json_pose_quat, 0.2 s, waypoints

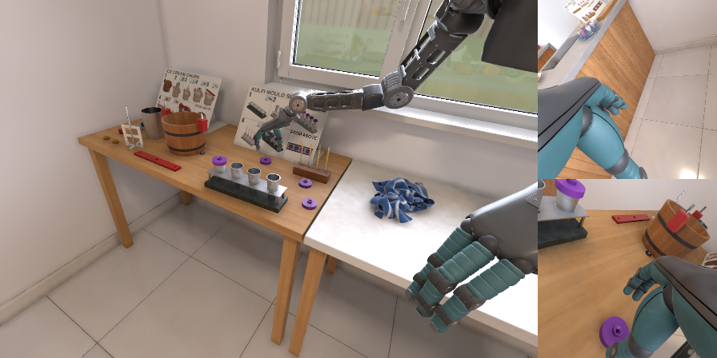R 479 -557 87, 0 1 -100, 95 -33 0, 72, tips 15 3 124, 24 90 125, 6 90 125, -10 40 66. L 479 297 337, 0 0 -100, -100 0 0, 96, tips 15 12 123, 21 -106 124, 4 -106 125, -13 -107 122. Base. Camera 733 406 562, -22 -81 -54, -97 23 6
{"right": {"position": [0.479, -0.557, 0.087], "rotation": [0.001, -0.814, -0.580, -0.004], "gripper": 0.072, "thumb": [0.015, 0.003, 0.124], "index": [0.024, 0.090, 0.125], "middle": [0.006, 0.090, 0.125], "ring": [-0.010, 0.040, 0.066]}, "left": {"position": [0.479, 0.297, 0.337], "rotation": [0.000, -0.707, 0.707, 0.000], "gripper": 0.096, "thumb": [0.015, 0.012, 0.123], "index": [0.021, -0.106, 0.124], "middle": [0.004, -0.106, 0.125], "ring": [-0.013, -0.107, 0.122]}, "base": [0.000, 0.000, 0.000]}

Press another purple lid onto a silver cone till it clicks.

{"right": {"position": [0.482, -0.581, 0.055], "rotation": [-0.003, -0.822, -0.570, -0.002], "index": [0.024, 0.091, 0.125]}, "left": {"position": [0.480, 0.297, 0.337]}}
